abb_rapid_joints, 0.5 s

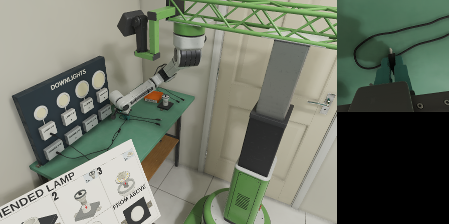R joints 46 56 -121 99 36 -93 150, 770 -25 28, 9 -42 -90, -98 -20 0, 11. Torso joints 592. Base. Camera -165 960 961, 44 -71 -55, -84 -54 2
MoveAbsJ [45.8,55.8,-120.6,98.9,36.0,-92.6,150.1], vmax, fine, tool0;
g_MoveTo 10.8;
Set_torso [592.0];
Set_base [0.0,0.0,0.0];

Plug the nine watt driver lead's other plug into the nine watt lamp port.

MoveAbsJ [49.0,62.8,-119.5,111.4,40.3,-93.5,139.3], vmax, fine, tool0;
g_MoveTo 0.0;
Set_base [0.0,0.1,0.0];
